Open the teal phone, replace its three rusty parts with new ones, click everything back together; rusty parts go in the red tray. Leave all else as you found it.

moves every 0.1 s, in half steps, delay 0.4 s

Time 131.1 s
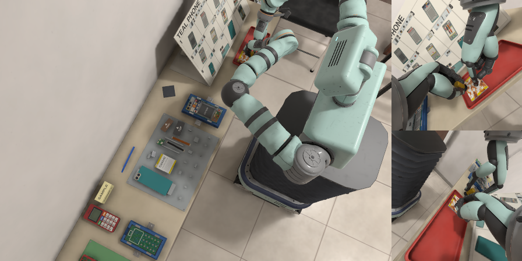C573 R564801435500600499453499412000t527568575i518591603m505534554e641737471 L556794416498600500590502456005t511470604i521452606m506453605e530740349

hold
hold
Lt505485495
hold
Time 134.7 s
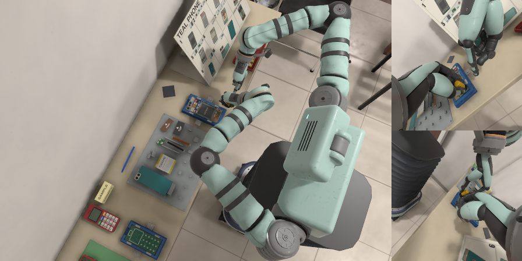C573 R539793384501600500454500411000t527568575i518591603m505534554e618733416 L530792361498600500590502457005t513469605i522451606m506453605e505738294

Rt489428524i495498500m501502507
Rt488441509
Rt492469498m500502504
Rt496486497
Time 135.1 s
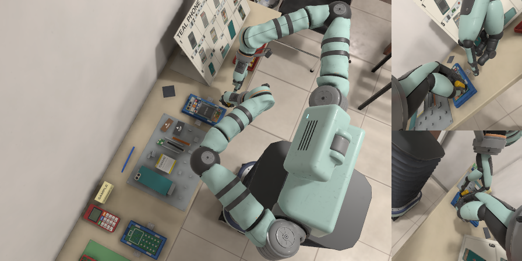C573 R539793384501600500454500411000t526565580i518591603m505534554e618733417 L530792361498600500590502457005t513469605i522451606m506453605e505738294

hold
Rt499496499
hold
Rt500501501i500499501 Lt504486495
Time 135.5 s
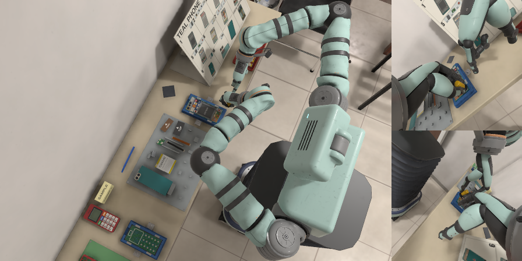C573 R539793384501600500454500411053t514496605i513589604m506536561e618733416 L530792361498600500590502457005t513469605i522451606m506453605e505738294

Rt500509500i500490499 L492496482
Rt500511497i500483490 L474494457t504485494i496514494
Rt500513490i500485488 L459490435
Rt500512487i500490489 L450488420t503484493i495515493m500503499e443494429
R498498492502506499500t500509490i500497495 L444488413t504482493i494516493e443498420
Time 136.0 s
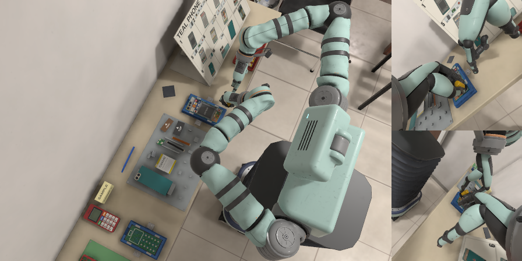C573 R539793384501600500454500411061t513489603i513589604m505536562e618733417 L530792361498600500590502457005t513469605i522451606m506453605e505738294

R496498486501516497500i500497498 L444490412499500498500e445500411
R493500481502526495500t500501498i500500499 L444490412i497515494e452502405
R491502476502532495500t500503499i500497499m500500499 L444488411t503481493i500515494m500501500e458504400
R489502472502534495500t500501500i500499500m500501500 L443488410e466508394
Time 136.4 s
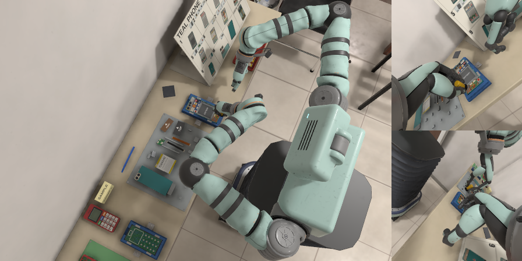C573 R539793384501600500454500411035t513506596i513570593m505536562e618733417 L521790349498600501590502457004t513469604i522452606m506453605e495736283

R489500472502534495500t500501500 L443488410t501482493i497517493
R487500473502534495500i500501501 L444490412
R490502474502536495500 L444490412
R490502474502536495500m500499500 L442490412497500499500
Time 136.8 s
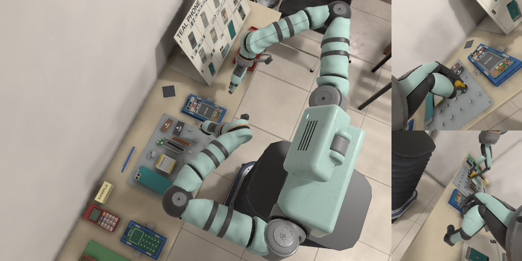C573 R538794381504600501439503421029t513511591i513567591m505536562e617733417 L508789330499600501590502457004t515470605i520450606m505455604e484736262

R489500472502536495500 L444490412
R489500472502536495500 L444490412500500500500e526512380
R488502475502536495500 L444488413i495516493m500505498
R488502475502534495500 L444488413
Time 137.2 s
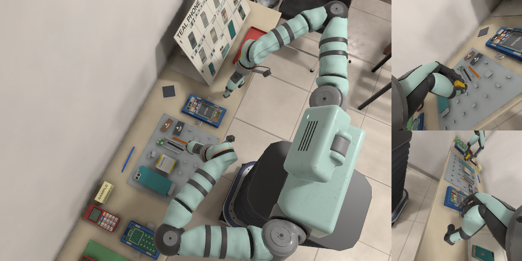C573 R535795375509600501420507440028t513512591i513567592m505537562e615733417 L495787311499600501590502457004t513469604i522451606m505453605e480737236

R490502474502534495500 L443488414
R490502474502536495500 L444490413
R488502475502536495500 L444490413i497515494m500506497
R489502476502536495500 L445490415
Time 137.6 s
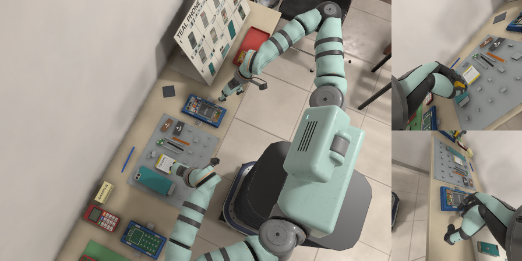C573 R532796370513599499407512464028t513512591i513567592m505536562e609734418 L482785292499600500590501457004t512468604i521452606m505452606e485739209

R491502476501536493500 L443488416499500498500
R490502478502536495500 L449488424t505483494i495516493
R491502480502536495500 L461492439
R493502481502536495500 L477494460
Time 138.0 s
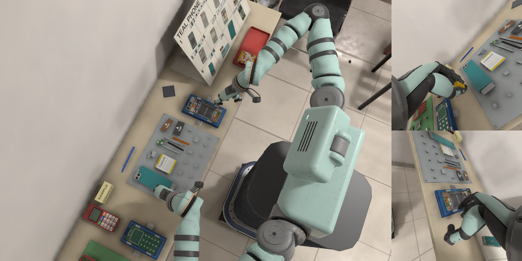C573 R529797364516599497402516490028t513512591i513567592m505536562e599737418 L469783273499600500590501457004t512469604i521451606m505452606e498734188

R494504483502536495500 L492496484t504482493i497515494
R494508483502532495500
R492510484502526495500
R495520485501518497500
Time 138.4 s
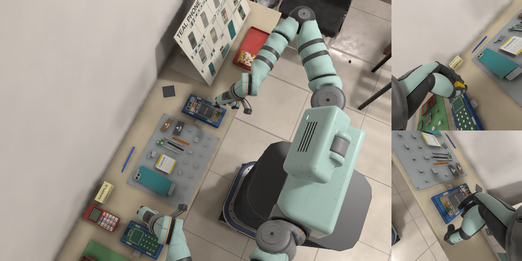C573 R527798359520598493404520517028t513512591i513567592m505536562e588738416 L458782257500600500590500457005t513469605i520451606m506452606e509728179

R496534486
R498530492
R501512497
hold
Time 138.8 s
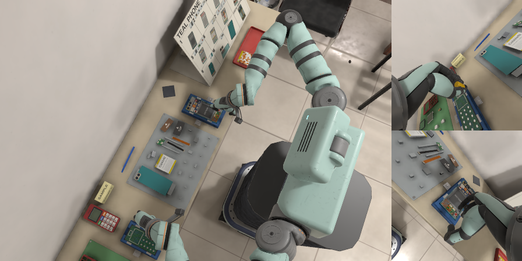C573 R525800355522597490411524540028t513512591i513567592m505536562e577738412 L457781255500600500590500457005t513470605i519451606m506453606e511727178

L503496501500502500500
Lt502482493i498515494m500504498
R503498501
hold
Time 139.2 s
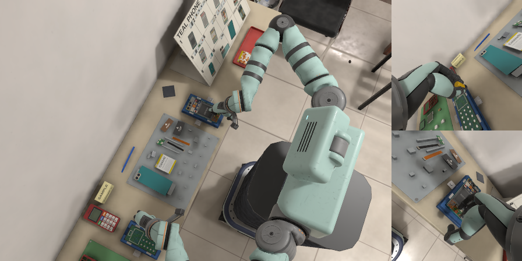C573 R524806353522597490413524543028t513512591i513567592m505536562e573742411 L457782255500600500590500457005t514470605i519451606m506453606e511727178

hold
hold
R503498503 L503496503
hold
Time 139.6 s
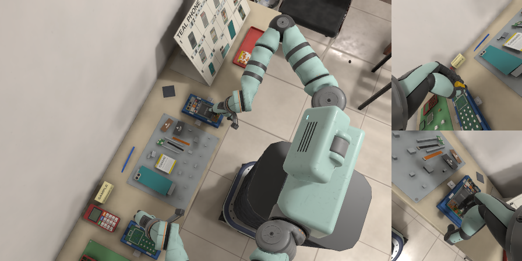C573 R524806353522597490413524543028t513512591i513567592m505536562e573742411 L457781255500600500590500456005t513469605i520451606m506453606e511727178

hold
Lt501483493i497515493
R502504499
R502510499
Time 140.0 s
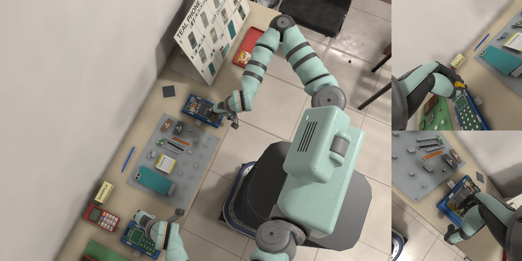C573 R524806354522597490413524543028t513512591i513567592m505536562e574742411 L457781255500600500590500456005t513469605i520451606m506452606e510727178

R504508500
R510504498
R514502496
R515504495
